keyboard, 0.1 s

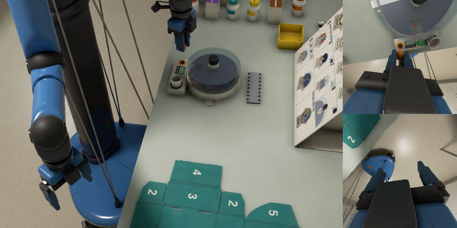R -298 969 625, 0 100 0, -66 0 -75, 94. L -14 1007 1203, 0 100 1, -55 1 -83, 21. Base. Camera 1113, -4 75 66, 100 5 0

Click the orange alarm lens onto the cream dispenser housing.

L> a1 f11 w1 x8
